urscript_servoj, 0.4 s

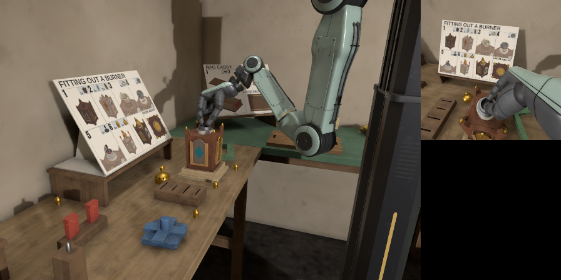R joints 36 -3 134 40 -101 2, 466 -64 196, 8 49 -87, 99 -15 1, 0, tips 20 44 148, 22 70 149, 8 54 76, -13 51 67. Torso joints 663. Base. Camera 126 938 455, 29 -91 -30, -95 -31 2
servoj([0.6266, -0.0486, 2.3365, 0.7003, -1.7570, 0.0273])
rq_move(255)
set_thumb([0.020, 0.044, 0.148])
set_index([0.022, 0.070, 0.149])
set_middle([0.008, 0.054, 0.076])
set_ring([-0.013, 0.051, 0.067])
set_torso([0.663])
set_base([0.000, 0.000, 0.0000])

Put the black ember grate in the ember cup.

servoj([0.6292, -0.0483, 2.3411, 0.7025, -1.7618, 0.0290])
rq_move(252)
set_thumb([0.020, 0.042, 0.148])
set_index([0.022, 0.071, 0.149])
set_middle([0.008, 0.053, 0.077])
set_ring([-0.013, 0.051, 0.068])
set_base([0.000, 0.000, -0.0003])
